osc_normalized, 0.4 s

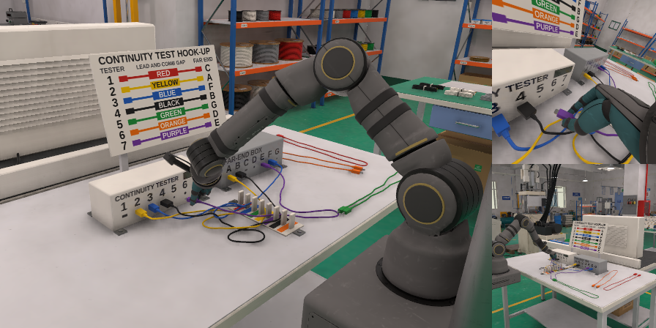R 586 60 52, 41 13 -90, 29 -96 0, 2, tips 13 28 104, 14 47 106, 6 37 54. Base. Camera -138 669 525, 63 -68 -37, -72 -69 3

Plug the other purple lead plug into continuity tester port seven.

[0.031, -0.319, -0.052, 0.000, 0.085, -0.411, 1.00, 0.000, 0.000, 0.000, 0.000, 0.000, 0.000, 0.000, 0.000, 0.000, 0.000, 0.000, 0.000]
